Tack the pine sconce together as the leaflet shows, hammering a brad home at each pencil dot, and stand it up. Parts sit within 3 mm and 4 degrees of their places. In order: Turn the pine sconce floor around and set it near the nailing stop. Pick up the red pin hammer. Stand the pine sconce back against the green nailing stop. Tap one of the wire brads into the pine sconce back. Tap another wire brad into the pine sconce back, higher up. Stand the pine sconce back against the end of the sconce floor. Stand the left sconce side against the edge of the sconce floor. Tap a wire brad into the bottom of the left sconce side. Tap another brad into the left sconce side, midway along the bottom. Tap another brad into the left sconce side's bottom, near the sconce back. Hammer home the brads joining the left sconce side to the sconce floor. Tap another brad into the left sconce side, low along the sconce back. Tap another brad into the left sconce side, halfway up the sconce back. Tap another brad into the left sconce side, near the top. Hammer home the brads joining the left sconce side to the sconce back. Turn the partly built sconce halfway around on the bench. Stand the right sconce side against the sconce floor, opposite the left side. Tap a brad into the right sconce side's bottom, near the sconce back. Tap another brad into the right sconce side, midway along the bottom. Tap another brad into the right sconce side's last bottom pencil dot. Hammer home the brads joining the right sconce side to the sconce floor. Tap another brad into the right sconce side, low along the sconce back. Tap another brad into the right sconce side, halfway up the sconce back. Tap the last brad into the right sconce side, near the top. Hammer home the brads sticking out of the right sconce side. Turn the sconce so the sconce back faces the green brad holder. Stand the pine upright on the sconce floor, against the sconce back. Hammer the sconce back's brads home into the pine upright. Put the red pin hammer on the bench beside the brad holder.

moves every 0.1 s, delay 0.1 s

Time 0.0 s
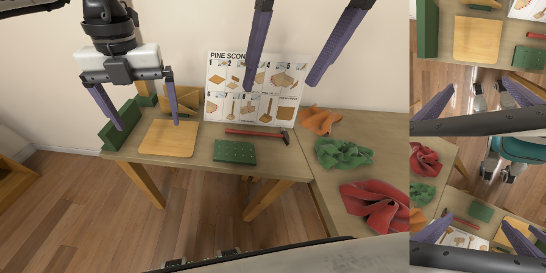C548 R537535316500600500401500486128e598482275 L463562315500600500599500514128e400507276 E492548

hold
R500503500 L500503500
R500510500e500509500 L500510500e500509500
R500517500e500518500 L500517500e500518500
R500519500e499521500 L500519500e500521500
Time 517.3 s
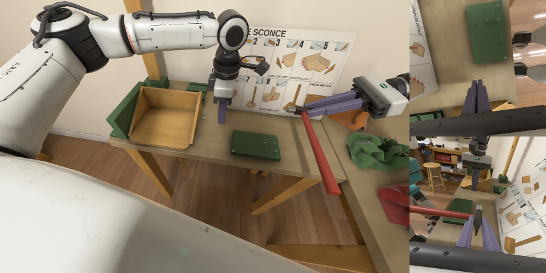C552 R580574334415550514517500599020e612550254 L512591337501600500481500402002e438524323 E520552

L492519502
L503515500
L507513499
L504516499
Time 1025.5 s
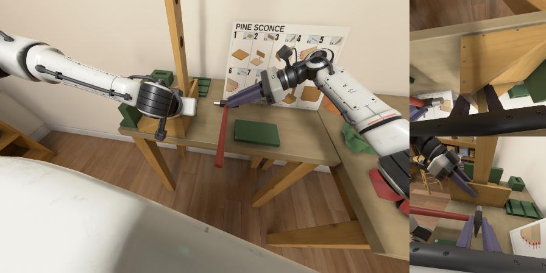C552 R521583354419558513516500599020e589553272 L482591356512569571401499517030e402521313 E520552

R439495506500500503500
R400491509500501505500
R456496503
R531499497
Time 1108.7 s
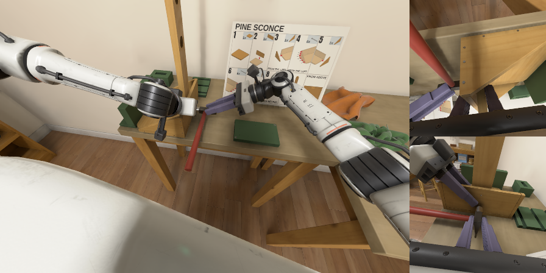C552 R501593356415551513516501599021e578560274 L481592356512570571401499517029e401522312 E520552

hold
hold
hold
R534503496500500501500 L495504502499500500500
R567505494501500502500 L493507502498501500500
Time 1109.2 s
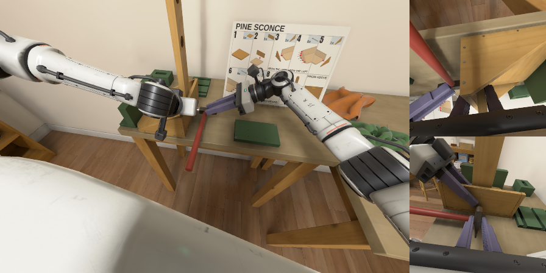C552 R501593356415551513516501599021e578560274 L482592356512570571401499517029e402522312 E520552

R555504496
R516501498
R499500500
hold
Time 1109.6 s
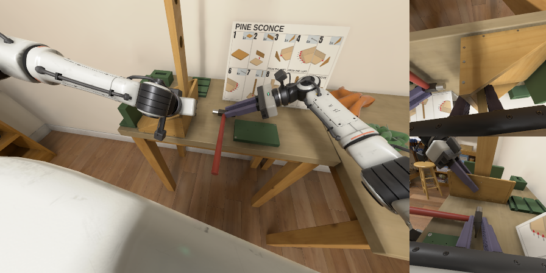C552 R520594354414549514516500599021e587561270 L481592356512570571402500517029e401522312 E520552

hold
hold
hold
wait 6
R438496506499499500500
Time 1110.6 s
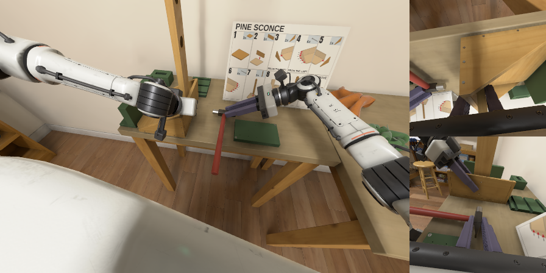C552 R520594354414550514516500599021e587561270 L481592356512570571402500518029e401522312 E520552

R394492510499498500500
R450496503
R528501498
R552507495
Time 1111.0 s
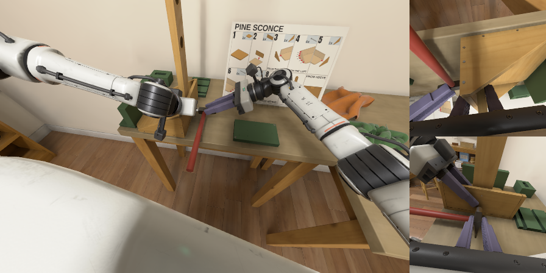C552 R501593355415551512514500599021e577559275 L481592356512570571402500517030e401522313 E520552

R556503496
R531500497
hold
R499500500
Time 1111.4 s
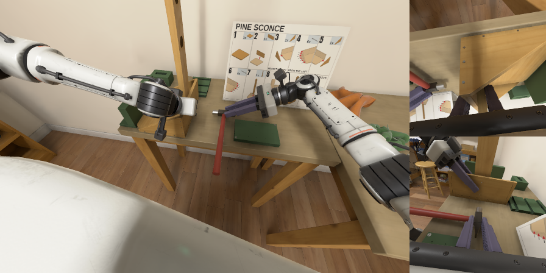C552 R520594354414550513514500599020e586561271 L481592356512570571402500518029e401522312 E520552

hold
hold
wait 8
R439496506499501500500
R393493510499502500500
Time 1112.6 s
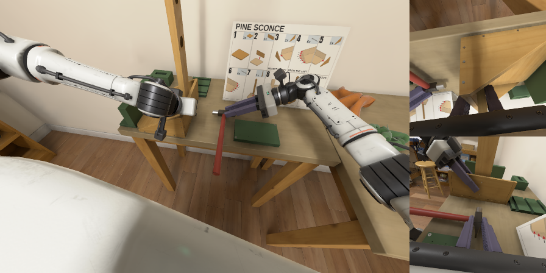C552 R518594355414550513515500599020e586561271 L481592356512570571402500517029e401522312 E520552

R449496503
R499500501499500500500 L499501501500500500500
R498508501
hold
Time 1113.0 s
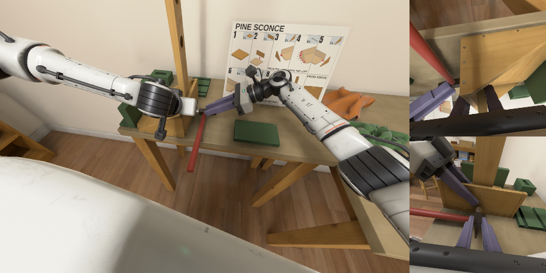C552 R501594356416553513515501599020e578560274 L482592356512570571401499517029e402522312 E520552

hold
hold
hold
R534499497500500502500 L495504502499500500500
R566498494501501504500 L493506502499501499500
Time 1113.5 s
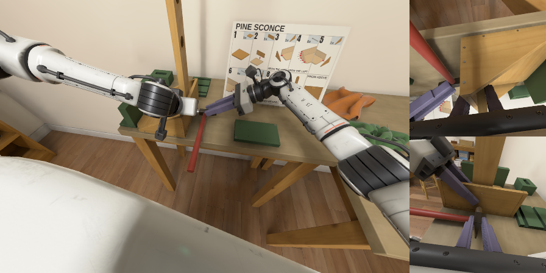C552 R500594356416553513516501599020e577560275 L482592356512570571401499517029e402522313 E520552

R555499495 L493507502
R517500498
hold
hold
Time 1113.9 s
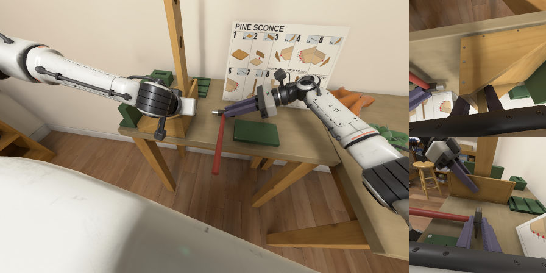C552 R519594354414550514516500599020e587561270 L481592356513570570402500517029e401522312 E520552

hold
hold
R500500501
hold
R500499500
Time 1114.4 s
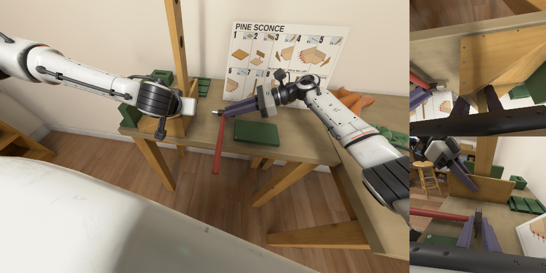C552 R520594354415550514516500599020e587561270 L481592356512570570402500517029e401522312 E520552

hold
hold
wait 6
R499500501
hold
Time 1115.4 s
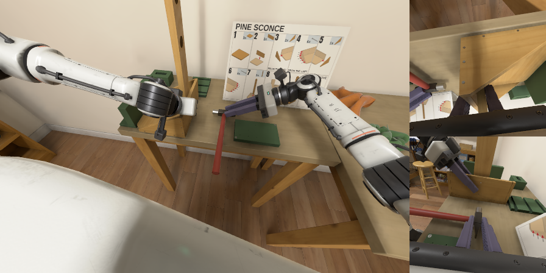C552 R520594354415550514516500599020e587561270 L481592356512570570402500518029e401522312 E520552

R471498503
R414495508
R414495507
R493500500499501500500
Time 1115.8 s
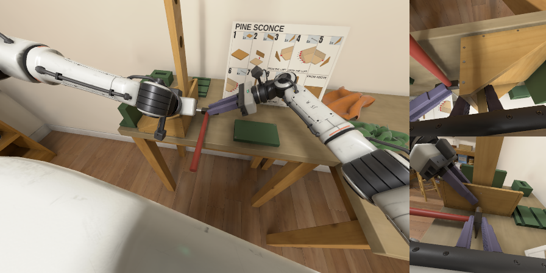C552 R499593356416552514516501599021e579561274 L481592356512570571401499517030e401522312 E520552

R538502497 L495507501
R559507496
R548501496
R521500498
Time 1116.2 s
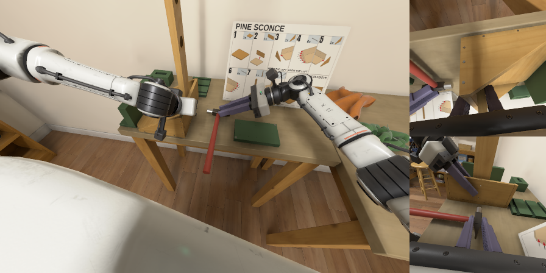C552 R516594354414550515517500598020e585562271 L481592356512570571402500518029e401522312 E520552

hold
hold
hold
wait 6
R505493503499499500500
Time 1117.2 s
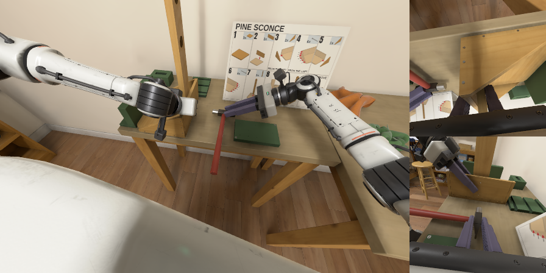C552 R519594354415550515517500599020e588561270 L481592356512570571402500518029e401522312 E520552

R510487505
R507489504
hold
hold
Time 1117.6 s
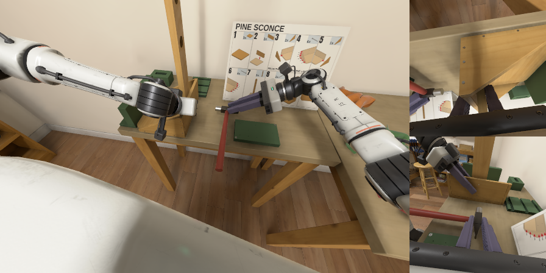C552 R522590355415550514516500599020e587558271 L481592356512570571402500518029e401522312 E520552

hold
hold
R500512501
R501523501
R500521501
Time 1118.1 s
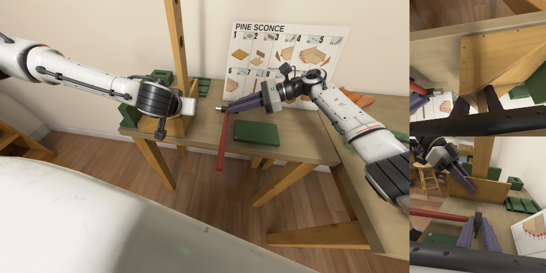C552 R523592356415550514516500599020e587559271 L481592356513570571402500518029e401522312 E520552

R499512501500500500510
R498506500
hold
hold
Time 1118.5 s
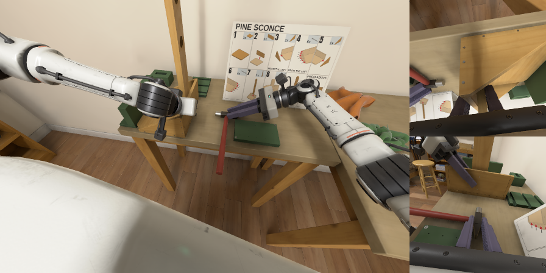C552 R523598356414549514516500599021e585561271 L481592356513570571402500518029e401522312 E520552

hold
R500500501
hold
hold
hold
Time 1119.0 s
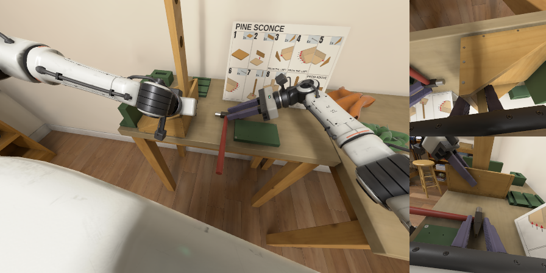C552 R523598356414550514516500599030e585561271 L481592356513570571402500518029e401522312 E520552

R502499500
R505498500
R506501501
R504506501
R500506502
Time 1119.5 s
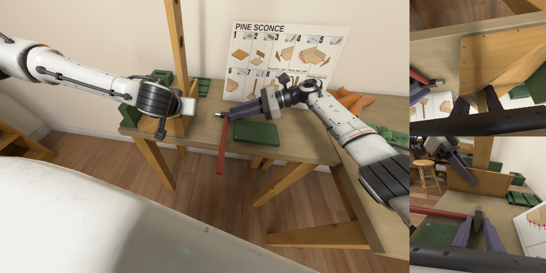C552 R525598356414550514516500599030e585561271 L481592356513570571402500518029e401522312 E520552

R497505502
R495506502500501499500
R494505502500502499500
hold
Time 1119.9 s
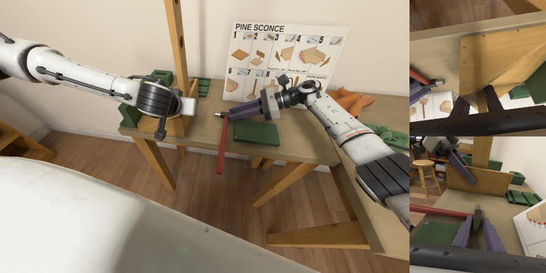C552 R525599356414550514517500599030e584561272 L481592356513570571402500518029e401522312 E520552

R498502501
hold
R499502501500500500469
hold
hold
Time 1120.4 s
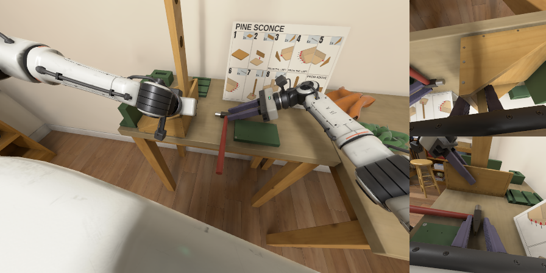C552 R524600356415550515518500598031e585562271 L481592356513570571402500518029e401522312 E520552

hold
hold
hold
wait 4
R499499501
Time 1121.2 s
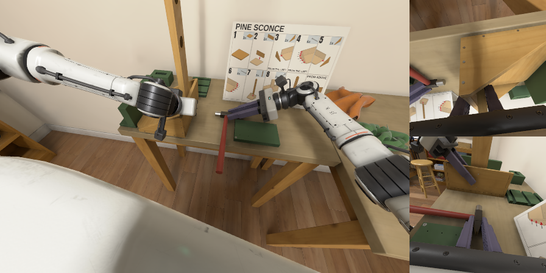C552 R524600356415550515518500598020e585562271 L482592356513570571402500518029e401522312 E520552

R499496501
R499489501
R499485501
R499489500
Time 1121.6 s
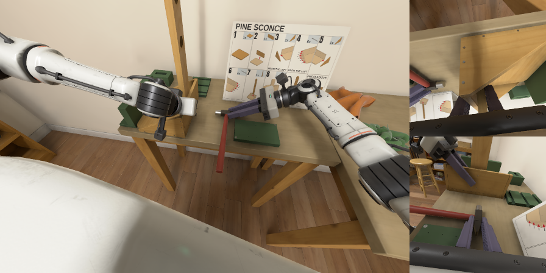C552 R524597356415550516518499598020e586561271 L481592356513570571402500518029e401522312 E520552

R499495500499500501500
hold
hold
hold
R499500500498500501500
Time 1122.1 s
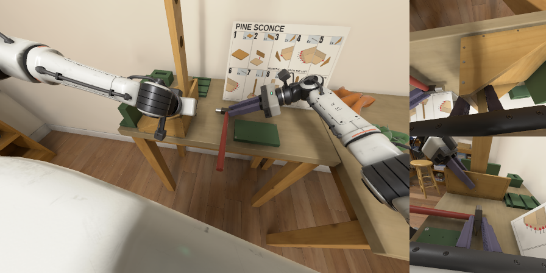C552 R524595356415550516518499598020e587560271 L481592356513570571402500518029e401522312 E520552

hold
hold
R492500496
R487500492499501500500
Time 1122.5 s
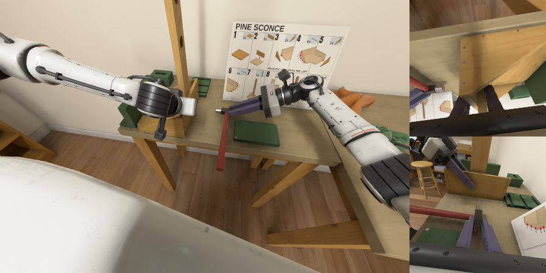C552 R523595356415550516518500598020e586560271 L481592356513570571402500518029e401522312 E520552

R491501494
R497500498
hold
hold
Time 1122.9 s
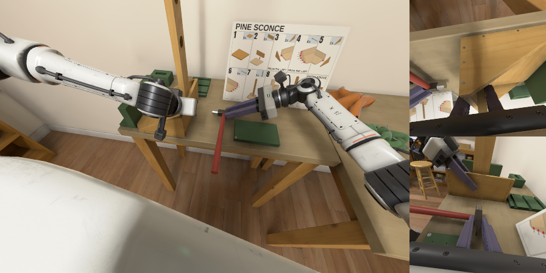C552 R520595354415550516519500598020e589562269 L481592356513570571402500518029e401522312 E520552

hold
R439496506
R394493509
R450497502
R528499498
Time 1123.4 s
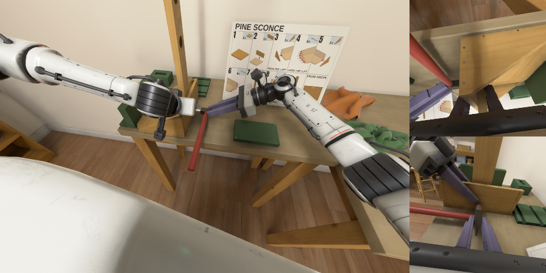C552 R500595356416552515518501598021e579562274 L481592356512570571401499517030e401522312 E520552

R498506501498500499500 L498501501500500500500
hold
hold
R497499500 L497501502
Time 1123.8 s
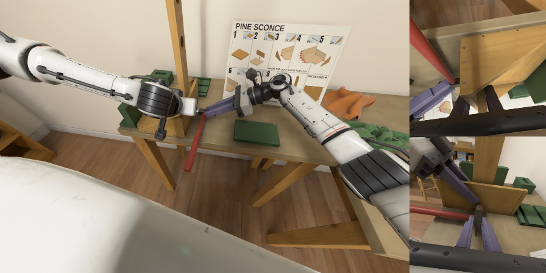C552 R501595356416553515518502598021e579561274 L482592356512570571402499517029e402522312 E520552

hold
R514499499500501502500 L496502501
R551499496501501504500 L495505501499500500500
R565500494501501504500 L494507501498500500500
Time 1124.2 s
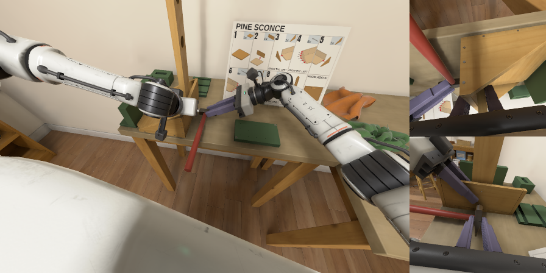C552 R503595355416552516519501598020e581562273 L482592356512570571402500517029e402522313 E520552

R537499496
L494507501
hold
L493507501
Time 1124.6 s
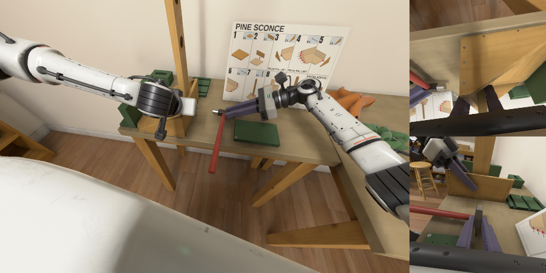C552 R520595354415549517520500598020e589563268 L482592356512570571402500517029e401522312 E520552

hold
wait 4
R498500501
hold
R499500500
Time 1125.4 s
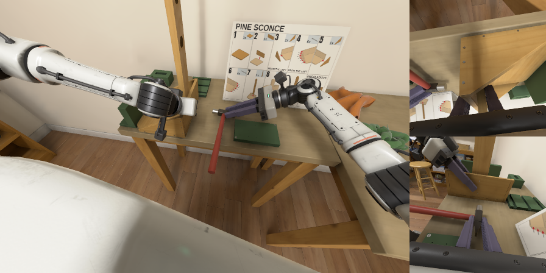C552 R520595354415549517520500598020e589563268 L481592356512570571402500517029e401522312 E520552

R473497502499499500500
R416492508499497500500
R414492507499496500500
R492500500
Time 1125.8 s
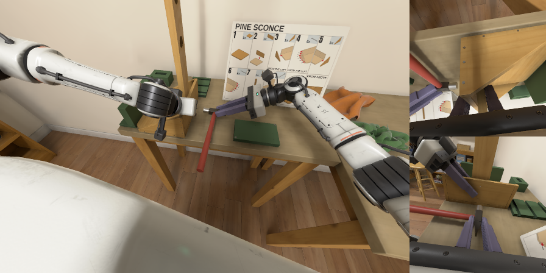C552 R504594356414549515517500598020e580562273 L481592356512570571402500517029e401522312 E520552

R537503495 L495507501498501499500
R558506495
R548502496
R521500498
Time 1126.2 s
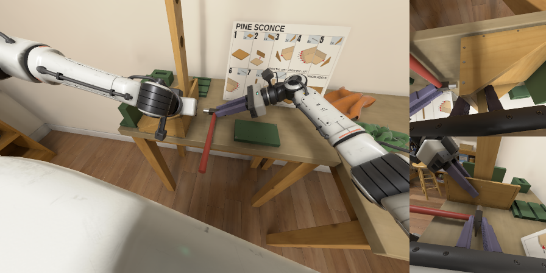C552 R514594355414549514516500599020e584562271 L481592356512570571402500517029e401522312 E520552

R504499500
hold
R501500500
R500500500 L494507501
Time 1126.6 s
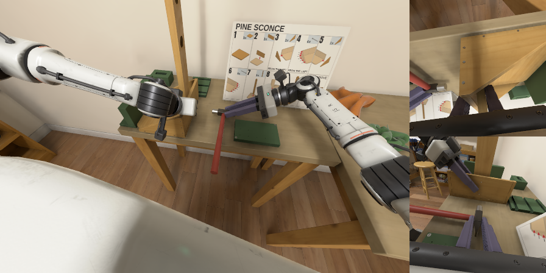C552 R520594354414549514516500599020e587561270 L482592356512570570402500517029e401522312 E520552

hold
hold
hold
hold
R438495506499501500500
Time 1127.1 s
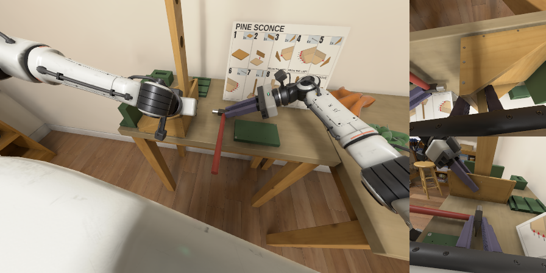C552 R520595354414549514516500599020e587561270 L482592356512570571402500517029e401522312 E520552

R393491510
R448496503 L493507501
R500500501499500500500 L499501501500500500500
hold
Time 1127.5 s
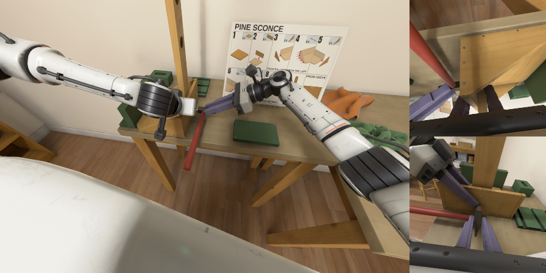C552 R500593356415551514517500599021e578560275 L481592356512570571401500517029e401522312 E520552

hold
hold
R496500500
hold
R513501498499500502500 L496502502
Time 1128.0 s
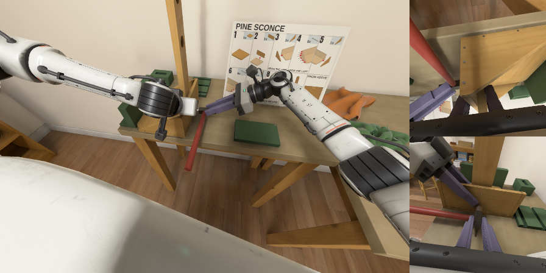C552 R501594356416552514516501599020e578560275 L482592356512570571401499517029e402522313 E520552

R549503494500500503500 L494505501499501500500
R563503494501500503500 L493506501498501500500
R536501496
R506500499
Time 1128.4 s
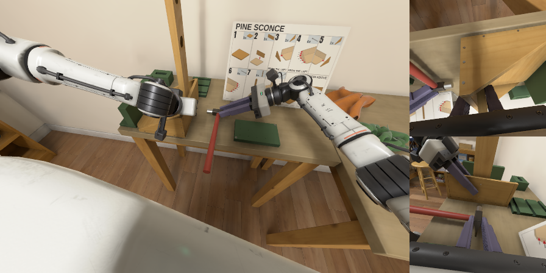C552 R517595354414549514516500599020e586562271 L481592356512570570402500517029e401522312 E520552

hold
hold
hold
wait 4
R490499501
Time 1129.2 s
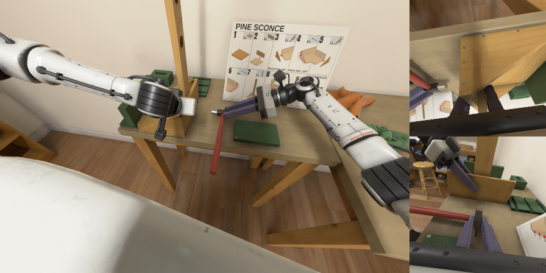C552 R519595354414549514516500599020e587562270 L482592356512570570402500518029e401522312 E520552

R440497506499500500500
R401495509
R455497504
R527498498
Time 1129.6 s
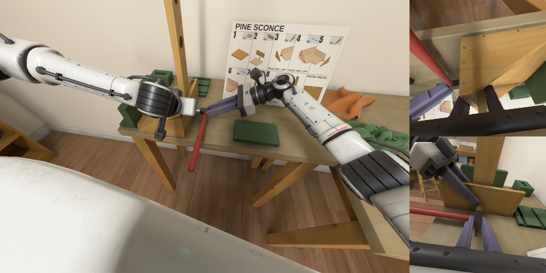C552 R499595356415552513516501599021e577561275 L481592356512570571401499517030e401522312 E520552

R498507500498500499500 L498501501500500500500
hold
hold
R497499500 L497501502
